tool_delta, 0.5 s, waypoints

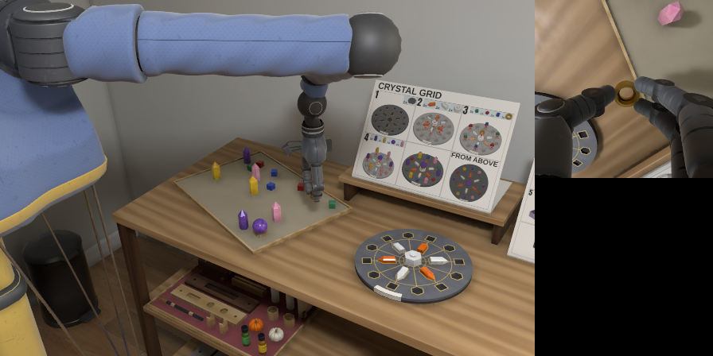R 76 844 1430, 0 100 -1, -11 1 99, 22, tips 0 -22 176, 15 22 178, -15 24 178. Base. Camera 981, -3 48 87, 100 7 0

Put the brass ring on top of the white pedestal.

R361361497500500542485t500508497i500494498m500494498 B500500500
